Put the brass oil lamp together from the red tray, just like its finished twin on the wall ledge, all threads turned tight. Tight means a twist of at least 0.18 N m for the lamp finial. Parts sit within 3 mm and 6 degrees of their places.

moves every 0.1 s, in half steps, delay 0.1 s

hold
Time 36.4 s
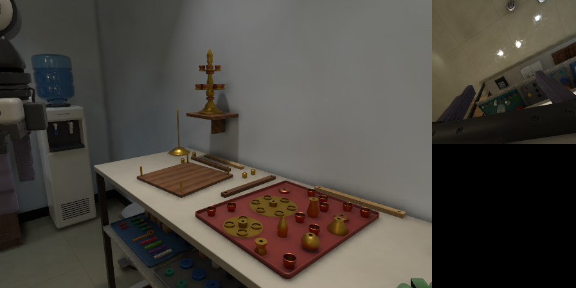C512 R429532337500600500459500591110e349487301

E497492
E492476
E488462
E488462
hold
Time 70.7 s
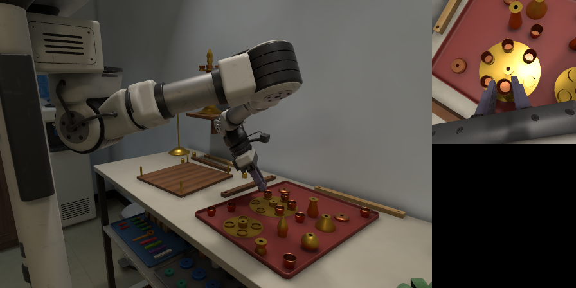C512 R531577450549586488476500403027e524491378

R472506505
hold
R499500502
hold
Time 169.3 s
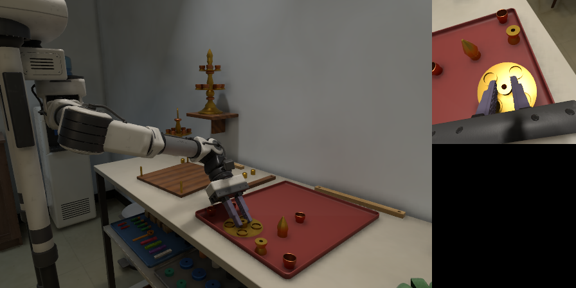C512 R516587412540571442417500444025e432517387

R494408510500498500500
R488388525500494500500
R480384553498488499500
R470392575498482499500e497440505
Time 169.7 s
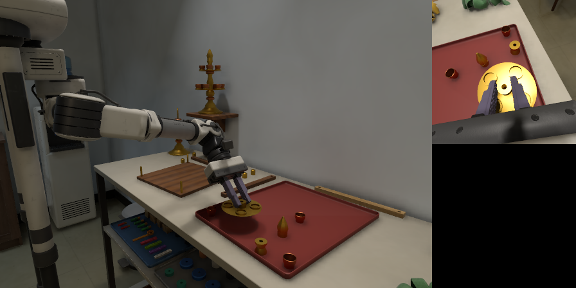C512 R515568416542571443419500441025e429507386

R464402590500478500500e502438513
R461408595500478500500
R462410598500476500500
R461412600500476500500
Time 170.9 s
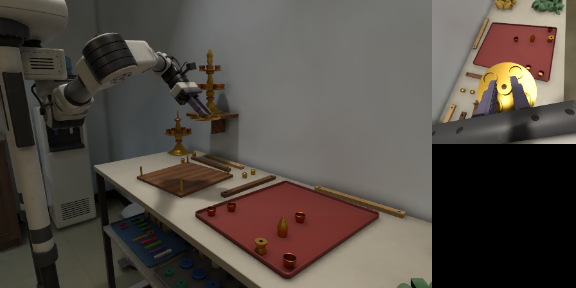C512 R489520481565571473461500408025e445479410

R447476628500470500500e546472590
R448480631500468500500e543474597
R446482630500468500500e536476600
R446484630500468500500e530476603
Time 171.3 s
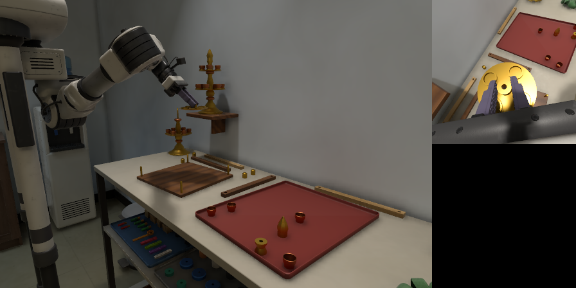C512 R478515508570571487483499401025e454474430

R444486629502470501500e523478607
R444488629502470501500e518482608
R443492631503468499500e519500611
R443498631501468498500e525524617
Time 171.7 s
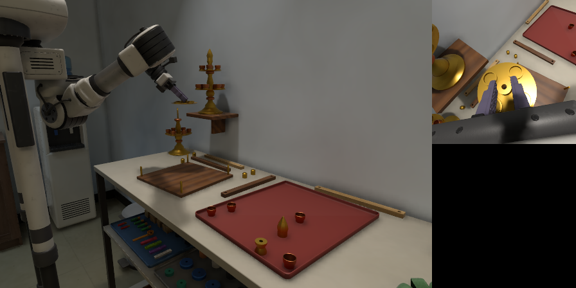C512 R466513536570571503504500400025e458470453

R444504629500468500500
R444508629500468500500
R443512628502468501500
R443516628502470501500
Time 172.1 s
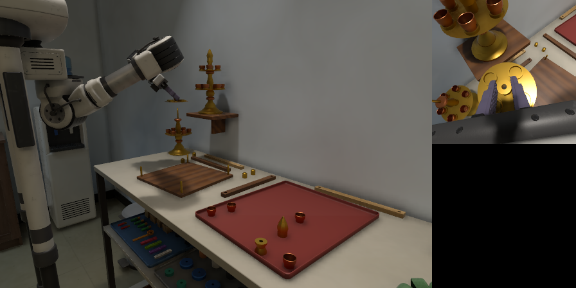C512 R455514563568571519527499404025e460474477

R445522628501470498500e491542607
R444526627501470498500
R448528620502470501500
R453524606502474501500
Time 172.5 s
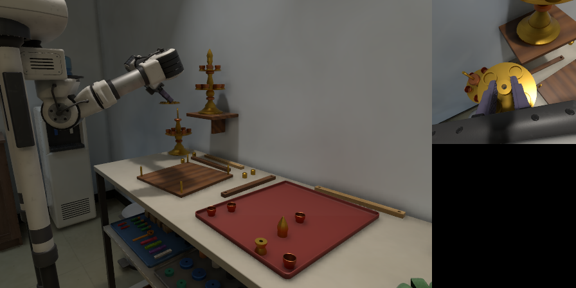C512 R443519590562571532547499412025e456482498

R465518579503480499500
R475512553501486498500
R491506525
R498500508
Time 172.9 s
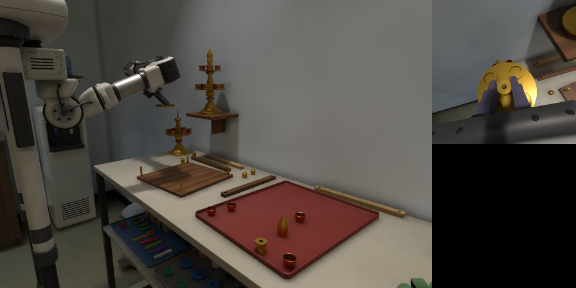C512 R436523605558571541558499418025e453485507

hold
hold
hold
R520500513
R543500530e500500500
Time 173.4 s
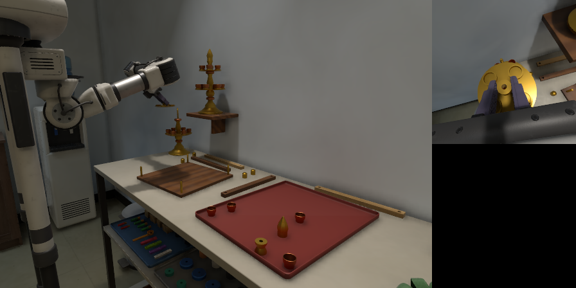C512 R436523605558571541558500419025e453486507

R557500541
R559500542
R548506533
R533514523
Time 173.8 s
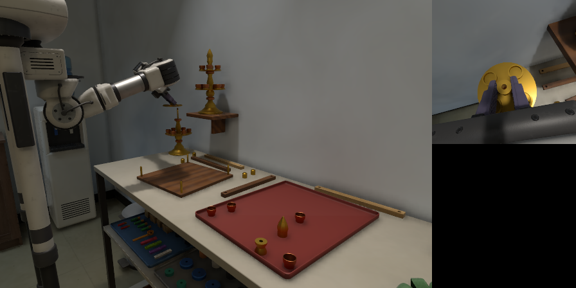C512 R448523613558571540558499418025e452488509

R515520510
R503520502
R500512500
hold
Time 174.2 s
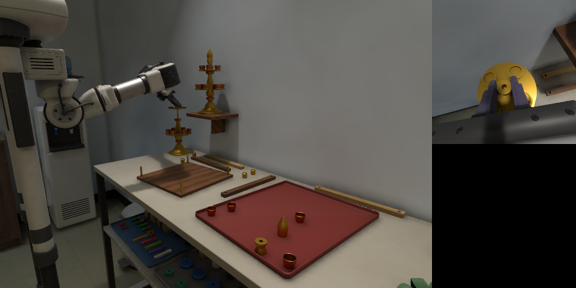C512 R451527615558571541558500419025e453490509

hold
hold
R498520499
R498540499
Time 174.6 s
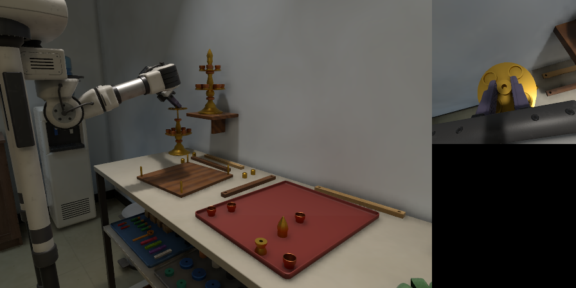C512 R451529615558571541558500418025e453491510

R500552500
R500548500e505516498
R499538497
R498524499
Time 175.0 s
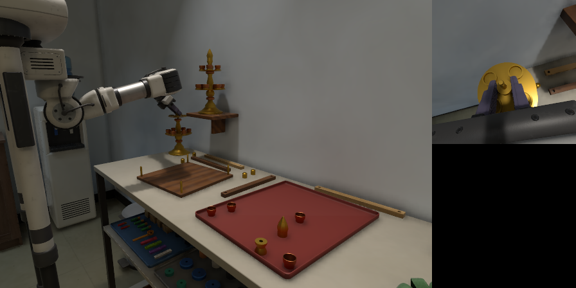C512 R451539615558571541558500419025e454495510

R500510500
R500502500
hold
hold
R500500500
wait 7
R500500500500500500510
hold
hold
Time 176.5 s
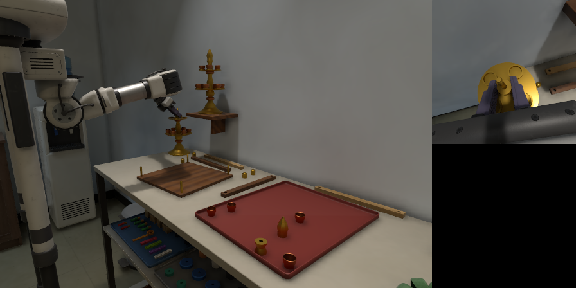C512 R451540615558571541558500419025e454495510

hold
R497496498
R485482490
R472466476
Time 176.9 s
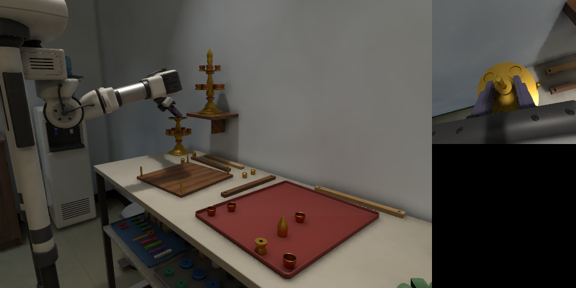C512 R450540615558571541558500419035e454495510

R461452458
R464450441499502502500
R487470420498506503500e519472449
R515498403498508503500e532484426
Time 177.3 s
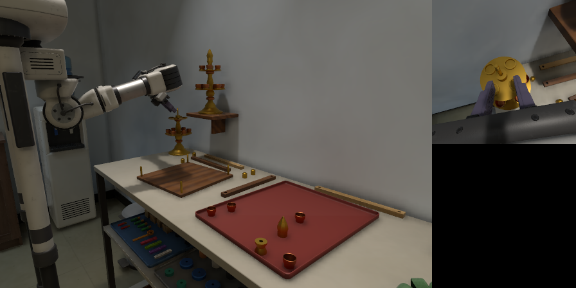C512 R443530605558571540557500418035e457489503

R539520389498510503500
R549530383495510504500
R552532380495512504500
R553532379497512505500e527508385
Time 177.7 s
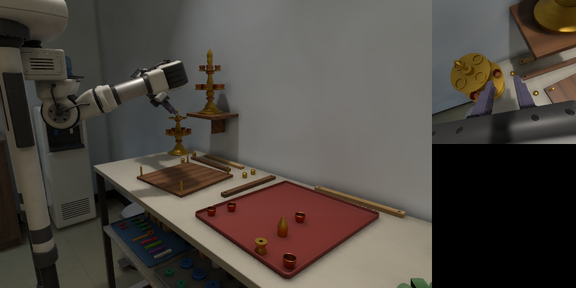C512 R451534582558573535552500415035e465490482

R553530376497512505500e520508376
R553526376496512507500
R552522378496512507500
R553518376495512504503
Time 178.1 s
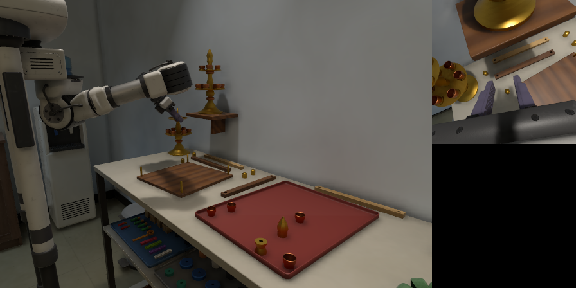C512 R461540556558576529545501411035e468493456

R553516376495512504500
R553514376497512505500e468516363
R552512378497512505500e457516367
R553512376497512505500e445520371
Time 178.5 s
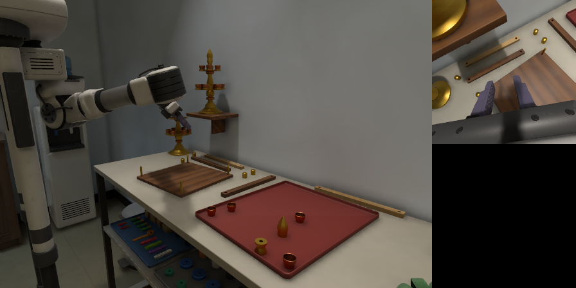C512 R472543530558578523537500407038e462497427

R552512378497512505500e436524376
R552514378497512505500e428526382
R552516378497512505500e422528393
R552520378497512505500e417530402
